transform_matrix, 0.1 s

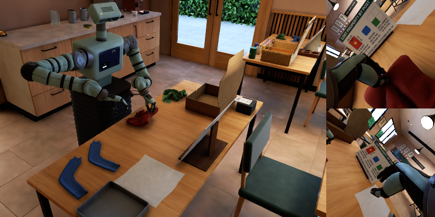R 461 -294 262, 29 17 -94, 81 47 33, 29, tips 13 19 105, 18 60 106, 4 60 105. L 430 5 105, 7 0 -100, -100 -1 -7, 1, tips 13 -27 104, 18 -41 105, 3 -40 105. Base. Camera 1300 -1157 968, -48 72 -50, 82 57 2
right matrix: -0.503 0.815 0.289 0.461 0.864 0.474 0.169 -0.294 0.001 0.334 -0.942 0.262; gripper: 0.029; thumb: 0.013 0.019 0.105; index: 0.018 0.060 0.106; middle: 0.004 0.060 0.105
left matrix: 0.013 -0.997 0.073 0.430 -1.000 -0.012 0.005 0.005 -0.004 -0.073 -0.997 0.105; gripper: 0.001; thumb: 0.013 -0.027 0.104; index: 0.018 -0.041 0.105; middle: 0.003 -0.040 0.105
base: 0.000 0.000 0.000

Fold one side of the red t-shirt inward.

right matrix: -0.503 0.815 0.288 0.461 0.864 0.474 0.168 -0.294 0.000 0.334 -0.943 0.261; index: 0.018 0.060 0.105; middle: 0.004 0.061 0.105
left matrix: 0.013 -0.995 0.098 0.429 -1.000 -0.013 0.003 0.005 -0.001 -0.098 -0.995 0.116; gripper: 0.000; thumb: 0.018 -0.062 0.086; index: 0.014 -0.016 0.090; middle: 0.004 -0.028 0.098
